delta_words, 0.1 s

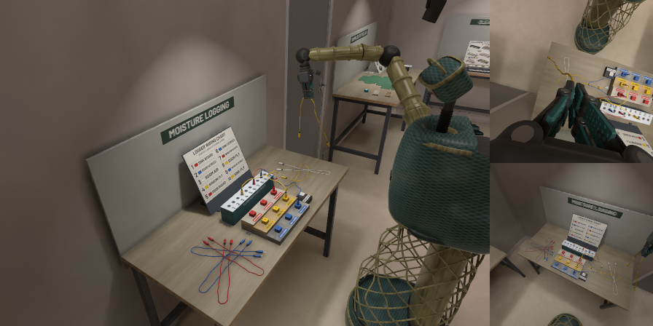R 350 642 1807, 16 98 -13, -58 -1 -82, 3. Base. Camera 1166, -2 52 86, 100 5 0

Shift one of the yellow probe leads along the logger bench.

R right 0 close 3 B500500500
